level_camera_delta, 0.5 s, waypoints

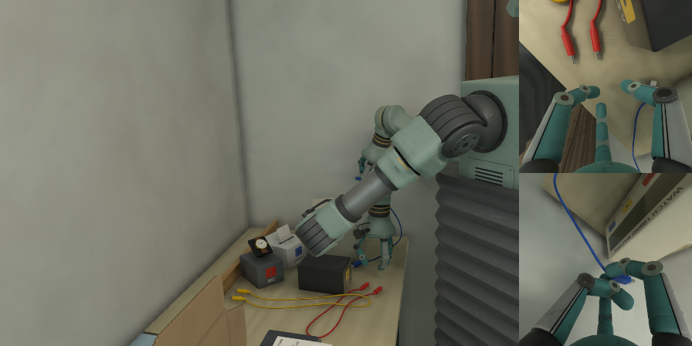R 324 403 1430, -24 90 36, -96 -27 3, 14, tips 0 27 99, 9 3 132, -8 4 130. L 293 579 1180, -4 100 2, -93 -4 38, 36, tips 0 34 146, 12 -11 146, -19 -20 149. Base. Camera 625, -2 24 97, 100 8 0

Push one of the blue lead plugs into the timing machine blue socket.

R502499499500500500486i493498496m508500496 L503471498500499501499t500500501i500500500m501501500 B500500499
